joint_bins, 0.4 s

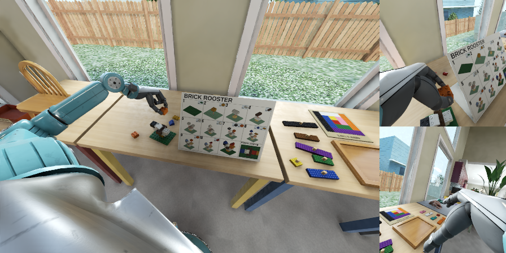R joints 31 13 13 128 -6 -78 41, 571 -393 313, 70 1 -71, 51 -70 50, 96, tips 15 -12 123, 21 106 124, 4 106 125. L joints -12 66 31 109 88 -58 24, 462 423 213, 10 -53 -84, -98 -18 0, 15, tips 16 -25 124, 16 -66 125, 7 -45 62. Torso joints 250. Base. Head 36 46. Camera 156 47 584, 56 41 -72, 59 -81 0

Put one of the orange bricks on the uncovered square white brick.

128 128 128 128 128 128 128 255 128 128 128 128 128 128 128 128 128 137 110 91 102 127 151 88 1 128 128 128 128 128 128 128 128 128 128 128 128 128 128 128
